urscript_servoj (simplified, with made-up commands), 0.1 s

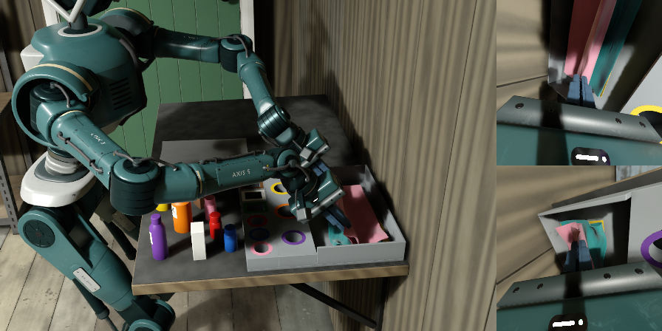R joints 78 43 -89 84 58 -48 -50, 652 -219 879, 63 14 -77, -75 -15 -64, 2. L joints 87 -2 -103 66 -129 74 2, 618 -33 880, 63 14 -76, -74 -17 -65, 2. Torso joints 355. Base. Camera 620 -1238 1608, -14 85 -50, 99 15 -3
right: servoj([1.3658, 0.7579, -1.5516, 1.4607, 1.0202, -0.8376, -0.8775])
right: rq_move(250)
left: servoj([1.5149, -0.0278, -1.8060, 1.1561, -2.2550, 1.2833, 0.0341])
left: rq_move(250)
set_torso([0.355])
set_base([0.000, 0.000, 0.0000])

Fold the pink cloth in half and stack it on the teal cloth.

right: servoj([1.3448, 0.7784, -1.5559, 1.4952, 0.9865, -0.8269, -0.8474])
right: rq_move(255)
left: servoj([1.5011, -0.0259, -1.8183, 1.1862, -2.2733, 1.2916, 0.0704])
left: rq_move(255)
set_base([0.000, 0.000, 0.0001])
